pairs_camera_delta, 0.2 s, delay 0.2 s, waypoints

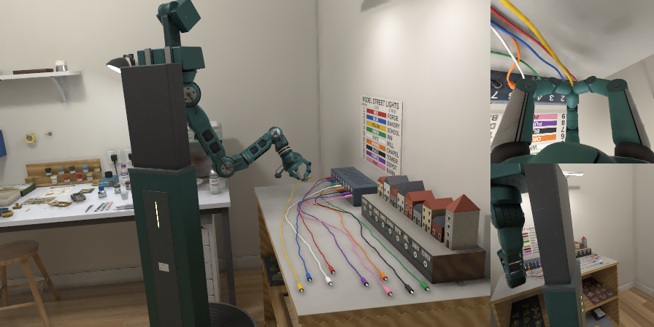R 275 66 1803, 61 66 43, -4 -52 85, 1, tips 0 -10 137, 9 5 138, -5 3 134. Base. Camera 572, -7 -97 -24

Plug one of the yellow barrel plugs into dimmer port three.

position x=+66 y=+7 z=-13 rotation rx=+1.6 ry=+19.1 rz=+4.3 grip=-1 thumb thumb_x=+0 thumb_y=+11 thumb_z=-8 index index_x=-15 index_y=-9 index_z=-13 middle middle_x=+9 middle_y=-5 middle_z=-7 | base forward=+0 left=+0 turn_left=+0.0
